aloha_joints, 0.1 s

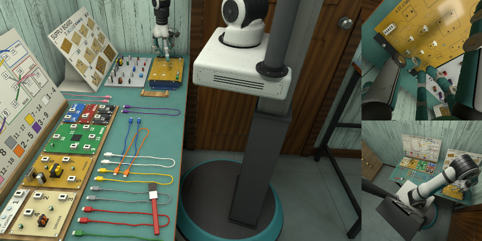R joints 37 43 105 -1 32 -52, 476 -310 863, 0 -1 -100, 96 27 0, 16, tips 0 -16 146, 111 -36 131, 9 13 147, -9 13 146, -108 -35 133. Torso joints 742. Base. Camera -31 914 1461, 24 -74 -62, -95 -32 1
[0.638, 0.756, 1.831, -0.011, 0.550, -0.904, 0.10, 0.000, -0.016, 0.146, 0.111, -0.036, 0.131, 0.009, 0.013, 0.147, -0.009, 0.013, 0.146, -0.108, -0.035, 0.133, 0.742, 0.000, 0.000, 0.000]

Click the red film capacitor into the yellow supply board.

[0.546, 0.813, 1.719, -0.004, 0.603, -0.818, 0.10, 0.000, -0.016, 0.146, 0.112, -0.037, 0.130, 0.010, 0.013, 0.147, -0.009, 0.012, 0.146, -0.113, -0.037, 0.129, 0.742, 0.000, 0.000, 0.000]
